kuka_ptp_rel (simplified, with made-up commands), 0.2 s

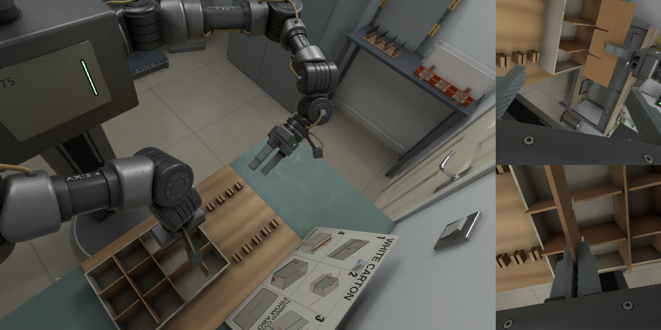R joints 109 -8 -115 88 -63 20 9, 492 33 183, -1 0 -100, -5 -100 0, 2. L joints 98 64 -101 98 -48 46 -42, 505 291 261, -4 -81 -59, -3 -59 81, 110. Torso joints 774. Base. Camera 675 -67 852, -28 48 -83, 71 69 16

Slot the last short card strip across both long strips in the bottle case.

R: PTP_REL {A1 -0.58, A2 -0.03, A3 -0.29, A4 -0.08, A5 0.23, A6 -0.53, A7 -0.05}
R: GRIP(4.0)
L: PTP_REL {A1 0.01, A2 -0.03, A3 0.03, A4 0.04, A5 0.00, A6 -0.05, A7 0.07}
